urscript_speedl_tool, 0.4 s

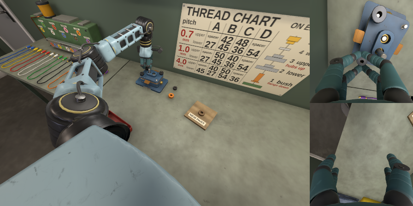R 407 245 -36, -1 100 -1, -4 1 100, 112, tips 19 -66 131, 19 66 131, -19 66 131, -19 -66 131. L -47 430 610, 0 100 0, -21 0 -98, 0, tips 19 6 130, 19 -6 130, -19 -4 129, -19 7 130. Base. Head 47 52. Camera 515, 0 79 61, 100 0 0

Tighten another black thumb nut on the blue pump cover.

speedl(in_tool([0.000, 0.000, 0.000, 0.00, 0.00, 0.00]), a=5) # right
rq_move(0) # right
set_thumb([0.000, 0.000, 0.000]) # right
set_index([0.000, 0.000, 0.000]) # right
set_middle([0.000, 0.000, 0.000]) # right
set_ring([0.000, 0.000, 0.000]) # right
speedl(in_tool([0.001, 0.001, -0.001, 0.01, -0.01, 0.12]), a=5) # left
rq_move(231) # left
set_thumb([0.001, 0.013, 0.003]) # left
set_index([0.000, -0.018, 0.005]) # left
set_middle([0.000, -0.023, 0.007]) # left
set_ring([0.000, 0.019, 0.006]) # left
set_base([0.000, 0.000, 0.000])
set_head([0.00, 0.00])
